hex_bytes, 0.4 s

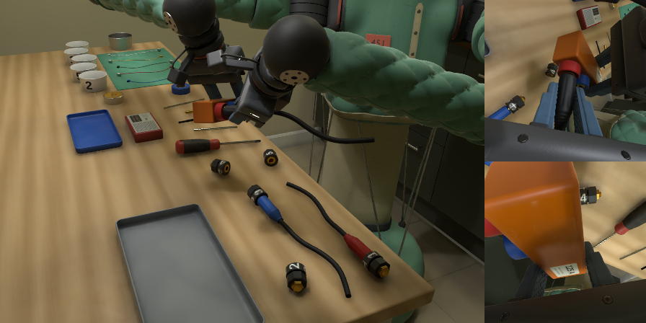R -13 341 832, 35 91 21, -86 22 46, 44. L 0 305 730, -35 68 64, 27 -59 77, 21. Camera 493, 1 48 87, 100 -1 0

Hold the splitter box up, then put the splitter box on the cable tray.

800800800800800800B1A7FE8087FEA6A7FAAD3DE4
